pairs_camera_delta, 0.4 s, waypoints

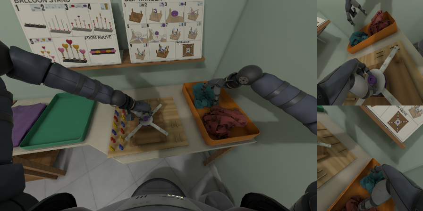R 286 -55 600, -1 66 75, -32 -72 62, 92, tips 15 -7 124, 24 101 125, 6 100 125, -10 40 66, -21 40 60. L -76 71 614, 1 66 75, -87 37 -32, 20, tips 15 -23 124, 15 -71 125, 7 -45 63, -10 -43 57, -22 -42 52. Base. Head 0 49. Camera 637, 0 -66 -75

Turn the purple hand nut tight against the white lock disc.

R: position x=+0 y=+0 z=+0 grip=+1 thumb thumb_x=+0 thumb_y=+0 thumb_z=+0 middle middle_x=+0 middle_y=+0 middle_z=+0 little little_x=+0 little_y=+0 little_z=+0 | L: position x=+0 y=+0 z=+0 rotation rx=-0.1 ry=-11.6 rz=-13.2 grip=+1 thumb thumb_x=+0 thumb_y=+1 thumb_z=+0 index index_x=+0 index_y=+0 index_z=+0 middle middle_x=-1 middle_y=+1 middle_z=+8 ring ring_x=+0 ring_y=+2 ring_z=+6 little little_x=+1 little_y=+2 little_z=+5 | base forward=+0 left=+0 turn_left=+0.0
